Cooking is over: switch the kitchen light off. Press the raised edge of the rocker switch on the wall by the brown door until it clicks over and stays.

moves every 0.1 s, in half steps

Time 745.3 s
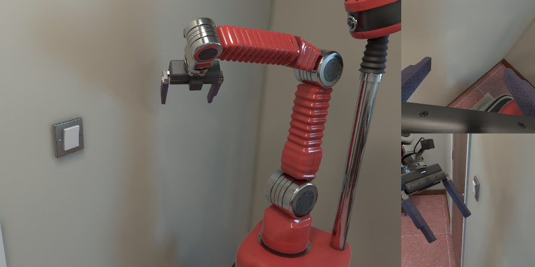C519 R496568515485567572598499522128

R500498500500500500460
R494500489499500503460
R483502473498498505460
R469506455498498510500
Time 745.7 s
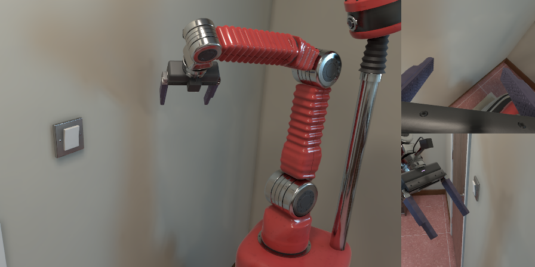C519 R493568511482567572597502522115

R462510441499498514460
R452512428496496518460
R444512421495494521460
R439512415493494522460
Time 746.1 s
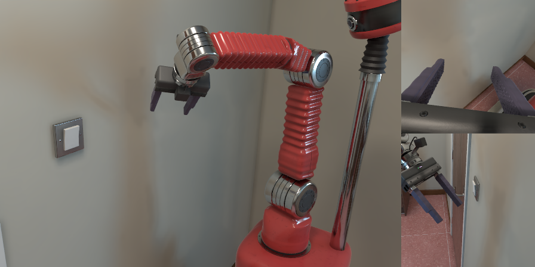C519 R482571495471566569596515525079

R438514413492494523460
R435514417490494524460
R433514418488492524460
R430514420485492526460
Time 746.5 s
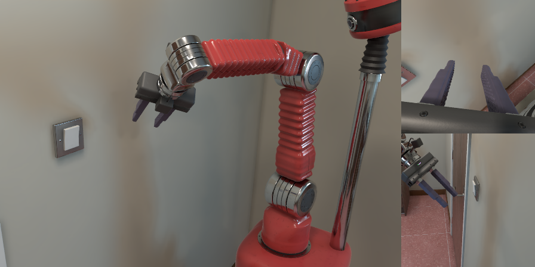C519 R469574476457565563590534527043

R426512421483492527460
R425512427480492526461
R423510432478490527500
R425510445476490527500
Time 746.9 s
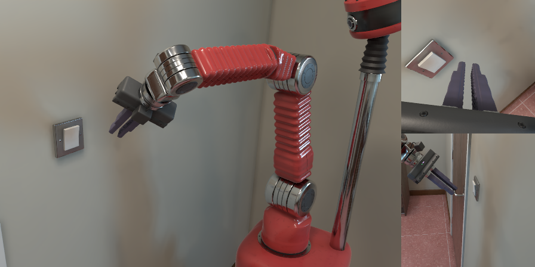C519 R453577461441563551580554525007

R428508454473490526500
R434504470473490521500
R441502484475490518500
R452500496480492513500
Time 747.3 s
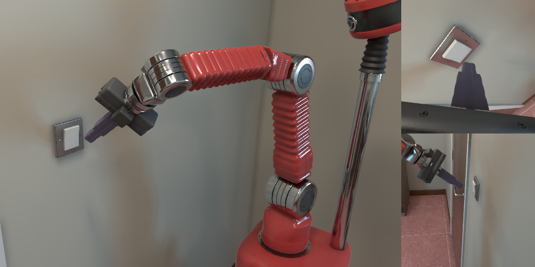C519 R439579455430562535570569518000

R463498504483494511500
R472498506487496509500
R479498507491496505500
R488498507495498503500
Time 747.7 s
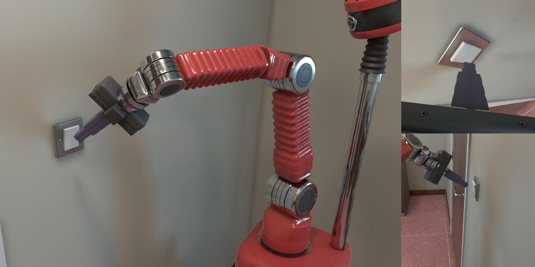C519 R433579456426561528566573514000

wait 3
R500498500
hold
R500496500
hold
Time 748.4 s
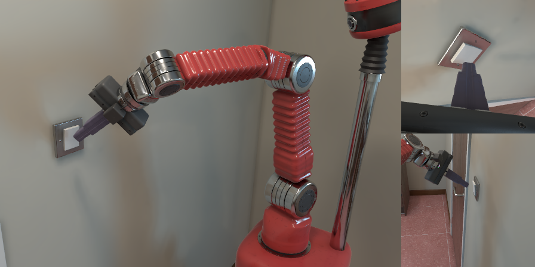C519 R433579456426561527566574514000

hold
hold
R498498501
R495498503
R492498506
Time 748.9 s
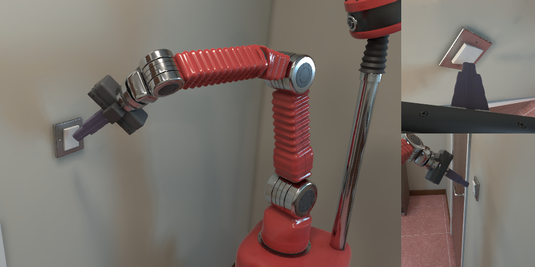C519 R432579456426561527566574514000

R490498507
R492498506
R492498506
R490498507
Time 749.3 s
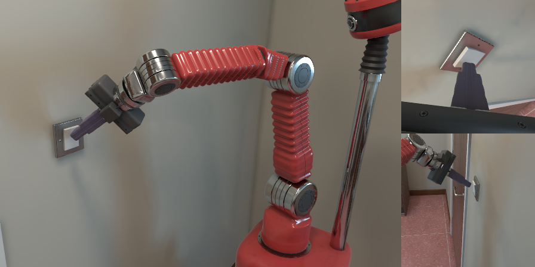C519 R430579457426561527566574514000

R489498506
R491496505
R492496506
R490496507
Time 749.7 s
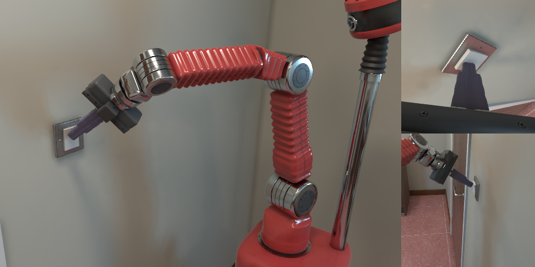C519 R429579458426561527566574514000

R487498509
R489498508
R487498509
R485498510
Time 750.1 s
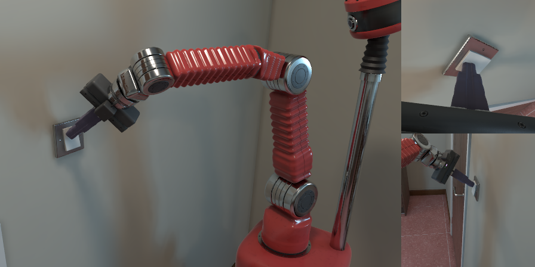C519 R428579459426562527566574514000

R500498500500500500500
hold
hold
hold
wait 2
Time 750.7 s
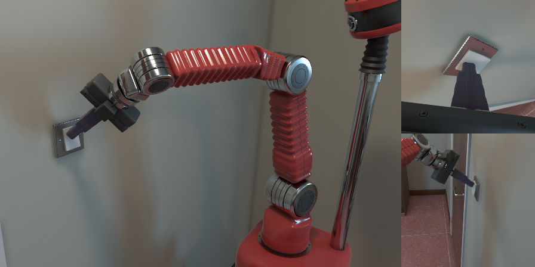C519 R428579459426562527566574513000

R507498496
R521498489501500502540
R541494478501500502540
R556488470500500500540
